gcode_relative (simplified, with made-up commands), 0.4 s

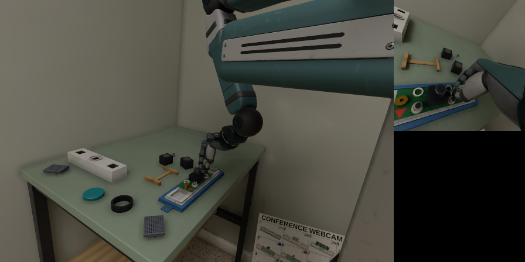R 374 18 844, 14 18 -97, 96 -26 10, 3, tips 16 33 124, 16 57 125, 6 45 64. Base. Camera -107 387 1133, 79 -55 -26, -55 -83 8

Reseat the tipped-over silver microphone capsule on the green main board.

G91 G1 X0.1 Y0.0 Z3.1 A0.0 B0.0 C0.0 S0.0
M100 (middle) 0.0 -0.8 1.9
